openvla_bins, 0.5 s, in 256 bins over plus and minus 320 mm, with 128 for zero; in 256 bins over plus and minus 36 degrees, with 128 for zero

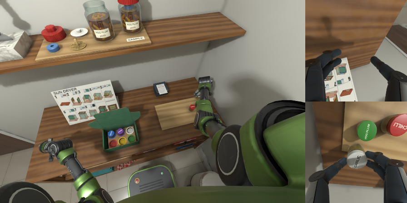R 405 -65 1048, -7 45 89, -86 42 -28, 38, tips 0 -28 145, 12 28 146, -12 28 146. L -631 272 780, -45 17 88, -89 -1 -46, 66, tips 0 42 145, 12 -41 147, -12 -41 147. Base. Camera 939, 0 -56 -83

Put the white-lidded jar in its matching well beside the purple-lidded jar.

90 144 107 129 120 114 48 128 128 128 128 128 128 128 128 128 128 128 128 128 128 128 134 128 128 128 128 128 128 128 128 128 128 128 128
